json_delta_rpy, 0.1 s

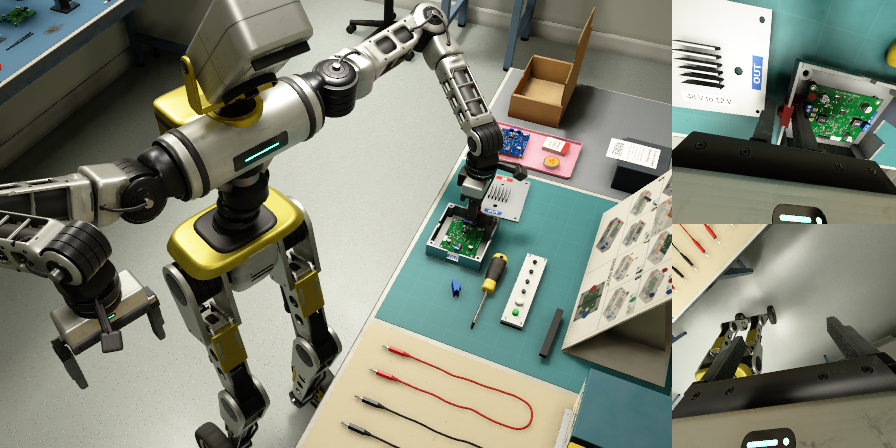R 310 -394 1199, 0 0 -100, 0 -100 0, 110. L 259 459 881, 1 0 -100, 39 -92 0, 23. Base. Camera 936 -515 2005, -54 45 -71, 65 76 -2

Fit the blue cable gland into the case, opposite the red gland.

{"left": {"position": {"x": 0.0, "y": 0.0, "z": 3.9}, "grip": 0.28}}
